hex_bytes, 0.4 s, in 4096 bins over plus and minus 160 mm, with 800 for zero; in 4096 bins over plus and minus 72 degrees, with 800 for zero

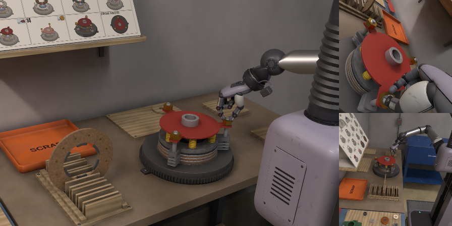R 205 534 1175, 0 100 1, -96 -1 28, 3, tips 14 29 102, 13 51 104, 5 37 55, -9 35 49. Base. Camera 676, 3 41 91, 100 -8 0

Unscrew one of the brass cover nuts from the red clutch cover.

8068027FE7FA7FB7F58DD7EF6C78067EB8F38188017F882A8027F283D800800800
